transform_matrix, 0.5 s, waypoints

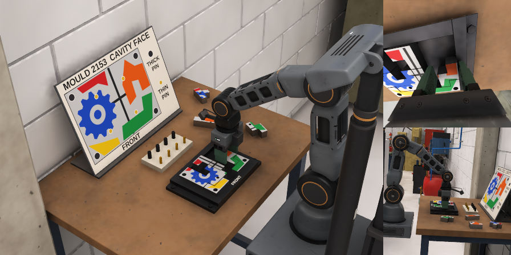R 376 -1 45, 0 0 -100, 0 -100 0, 49. Base. Camera -335 1098 1165, 48 -63 -62, -80 -60 -2
matrix: 1.000 0.004 0.000 0.376 0.004 -1.000 0.000 -0.001 0.000 0.000 -1.000 0.045; gripper: 0.049
base: 0.000 0.000 0.000

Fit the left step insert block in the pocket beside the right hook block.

matrix: 0.994 -0.105 0.001 0.377 -0.105 -0.994 0.000 -0.043 0.001 0.000 -1.000 0.083; gripper: 0.058
